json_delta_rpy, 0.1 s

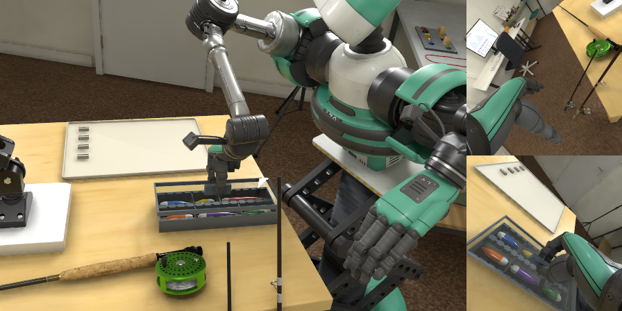R 425 -26 817, 0 1 -100, -21 -98 -1, 7, tips 15 34 124, 23 57 125, 5 55 126, -10 43 56, -22 42 51. L 387 400 967, -1 1 -100, -100 0 1, 96, tips 15 12 123, 21 -106 124, 4 -106 125, -13 -107 122, -28 -104 102. Base. Camera 867 733 1428, -45 -73 -52, -87 48 9

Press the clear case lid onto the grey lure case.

{"right": {"position": {"x": 0.2, "y": 0.5, "z": -3.7}, "grip": 0.00}}
